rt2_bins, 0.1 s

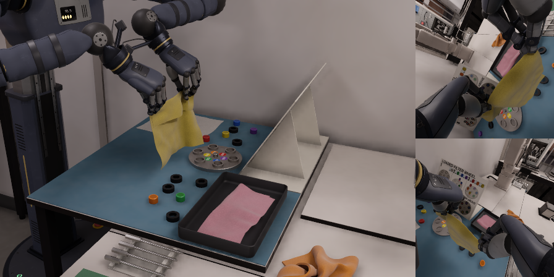R 489 -85 256, -15 33 -93, 92 39 -1, 0, tips 15 37 125, 20 46 124, 4 47 126, -13 47 122, -27 49 109. L 479 64 241, 1 31 -95, -100 5 1, 0, tips 15 -39 126, 22 -51 126, 4 -50 125, -13 -47 122, -28 -49 109. Base. Camera 1218 -941 670, -50 76 -41, 83 56 2

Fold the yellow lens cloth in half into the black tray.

0 128 128 128 128 128 128 254 128 128 128 128 128 128 128 128 128 128 128 128 128 128 128 128 128 128 128 128 128 255 128 128 128 128 128 128 128 128 128 128 128 128 128 128 128 106 128 128
